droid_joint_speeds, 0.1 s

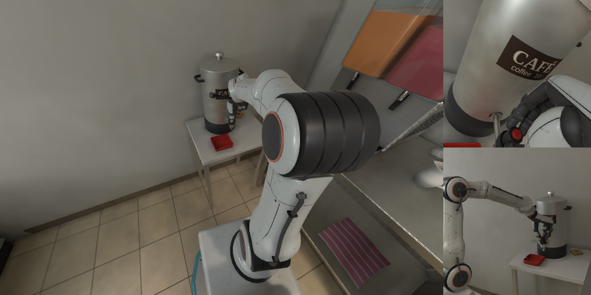R joints 11 3 111 -23 29 19, 659 -113 190, 10 2 -99, 91 -41 9, 20, tips 20 46 176, 34 87 179, 8 87 177, -15 61 80, -31 59 72. Torso joints 407. Base. Camera 17 134 692, 64 -19 -74, -28 -96 0

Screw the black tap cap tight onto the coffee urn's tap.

[-0.31, 0.14, -0.20, -1.29, 0.81, 1.72, 0.96, 0.000, 0.000, 0.000, 0.000, 0.000, 0.000, 0.000, 0.000, 0.000, 0.000, 0.000, 0.000, 0.000, 0.000, 0.000, 0.000, 0.000, 0.000, 0.00]
